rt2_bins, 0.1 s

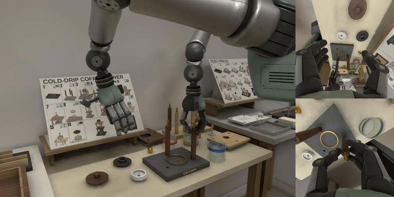R 356 -11 155, -2 -3 -100, -79 -61 4, 19, tips 0 -17 145, 23 12 146, 0 19 148, -23 12 146. L 519 266 222, -10 -24 -97, 93 -38 0, 90, tips 0 55 145, 23 -53 147, 0 -53 147, -23 -53 147. Base. Camera -13 815 466, 58 -79 -20, -81 -59 -1

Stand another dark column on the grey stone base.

0 128 128 129 128 128 128 212 128 127 128 128 128 128 128 128 128 128 128 128 128 128 128 128 128 128 73 128 128 128 128 128 128 128 128 128 128 128 128 128 128 128
